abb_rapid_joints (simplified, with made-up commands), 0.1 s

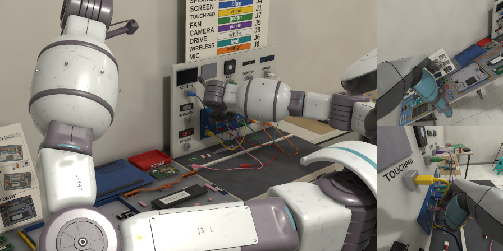R joints 110 30 -80 63 31 -92 143, 1026 -346 125, 58 -8 -81, -16 -99 -1, 0, tips 23 45 133, 27 70 136, 9 55 79. L joints 129 77 -55 110 86 -98 30, 608 461 483, 0 0 -100, -100 0 0, 119, tips 21 14 152, 30 -130 154, 6 -130 154. Torso joints 380. Base. Camera -397 959 887, 72 -58 -38, -63 -78 1
T_ROB_R: MoveAbsJ [110.1,29.8,-80.2,63.1,30.6,-92.3,143.4], v10, fine, tool0;
T_ROB_R: g_MoveTo 0.0;
T_ROB_R: Set_thumb [22.6,44.7,132.6];
T_ROB_R: Set_index [27.1,70.4,135.6];
T_ROB_R: Set_middle [9.0,55.4,79.2];
T_ROB_L: MoveAbsJ [129.0,77.4,-55.3,109.9,86.3,-97.8,30.4], v10, fine, tool0;
T_ROB_L: g_MoveTo 119.0;
T_ROB_L: Set_thumb [21.5,13.7,151.9];
T_ROB_L: Set_index [29.9,-129.7,153.6];
T_ROB_L: Set_middle [5.8,-130.2,154.5];
Set_torso [380.4];
Set_base [0.0,0.0,0.0];

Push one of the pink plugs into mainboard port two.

T_ROB_R: MoveAbsJ [110.2,29.2,-80.1,61.7,30.5,-91.4,142.8], v60, fine, tool0;
T_ROB_R: Set_thumb [27.1,63.0,122.8];
T_ROB_R: Set_index [31.2,51.8,124.4];
T_ROB_R: Set_middle [8.9,55.4,79.1];
T_ROB_L: MoveAbsJ [129.0,77.4,-55.4,109.8,86.2,-97.8,30.4], v10, fine, tool0;
Set_base [-0.1,-0.1,0.0];
